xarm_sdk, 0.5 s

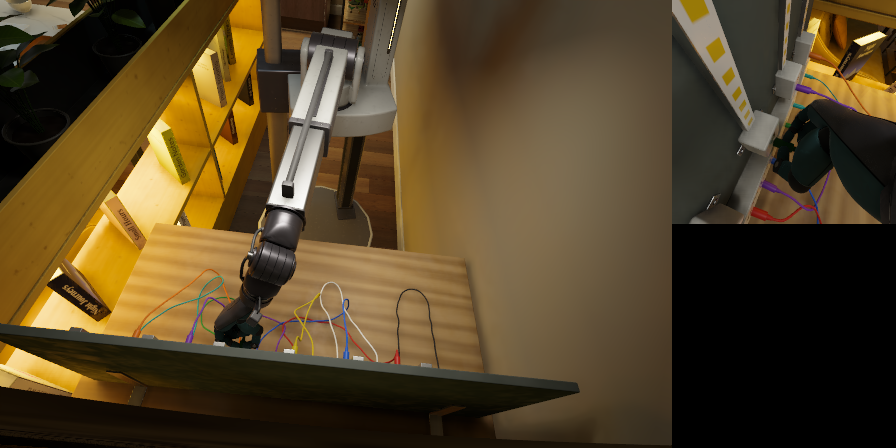R 801 -261 155, 50 18 -85, -19 -93 -31, 0, tips 16 37 105, 19 56 103, 7 32 77, -8 29 70, -16 30 60. Base. Camera 1011 -160 899, -57 15 -81, 12 99 9
arm.set_servo_cartesian([801.1, -260.9, 155.1, -160.1, -25.7, -20.5])
arm.set_gripper_position(0)
arm.move_thumb(16.3, 37.0, 104.7)
arm.move_index(19.4, 56.4, 102.7)
arm.move_middle(6.6, 32.4, 77.0)
arm.move_ring(-8.0, 28.9, 69.8)
arm.move_little(-16.4, 29.9, 60.2)
base.move(0.0, 0.0, 0.0)

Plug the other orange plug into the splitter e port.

arm.set_servo_cartesian([813.5, -261.6, 154.4, -160.1, -25.7, -20.5])
arm.set_gripper_position(2)
arm.move_thumb(21.8, 63.7, 81.7)
arm.move_index(25.3, 33.5, 81.9)
arm.move_middle(6.6, 31.6, 71.8)
arm.move_ring(-8.0, 28.1, 64.8)
arm.move_little(-16.4, 30.3, 58.5)
base.move(-0.1, 0.0, 0.0)
